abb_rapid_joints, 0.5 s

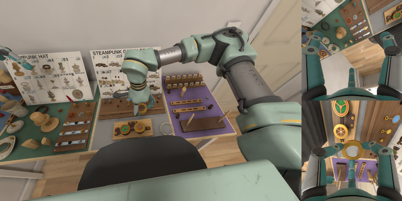R joints 97 15 -97 113 -117 100 -88, 396 -6 954, 0 -1 -100, 90 -43 0, 52, tips 0 -32 147, 32 19 146, -28 17 146. L joints -20 142 13 87 -70 95 -111, 451 419 1183, 0 0 -100, 0 -100 0, 142, tips 0 82 147, 71 -41 147, -71 -41 147. Torso joints 362. Base. Head -8 52. Camera 100 -9 1390, 61 -9 -79, -14 -99 0
T_ROB_R: MoveAbsJ [96.7,15.3,-96.8,113.4,-116.9,100.0,-87.8], vmax, fine, tool0;
T_ROB_R: g_MoveTo 51.8;
T_ROB_R: Set_thumb [0.0,-31.8,146.6];
T_ROB_R: Set_index [32.0,18.7,146.4];
T_ROB_R: Set_middle [-28.1,17.1,146.1];
T_ROB_L: MoveAbsJ [-20.2,141.6,12.5,87.3,-69.7,95.4,-110.6], vmax, fine, tool0;
T_ROB_L: g_MoveTo 142.1;
T_ROB_L: Set_thumb [0.0,82.0,146.6];
T_ROB_L: Set_index [71.1,-41.0,146.5];
T_ROB_L: Set_middle [-71.1,-41.1,146.5];
Set_torso [362.5];
Set_base [0.0,0.0,0.0];
Set_head [-8.0,51.9];

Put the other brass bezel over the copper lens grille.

T_ROB_R: MoveAbsJ [94.2,-2.0,-100.8,107.1,-117.5,93.5,-103.5], vmax, fine, tool0;
T_ROB_R: g_MoveTo 37.1;
T_ROB_R: Set_thumb [0.0,-11.4,138.9];
T_ROB_R: Set_index [7.3,1.0,135.4];
T_ROB_R: Set_middle [-5.9,3.0,136.3];
T_ROB_L: MoveAbsJ [-20.3,141.8,12.6,87.3,-69.6,95.5,-110.5], vmax, fine, tool0;
Set_base [0.0,0.1,0.0];
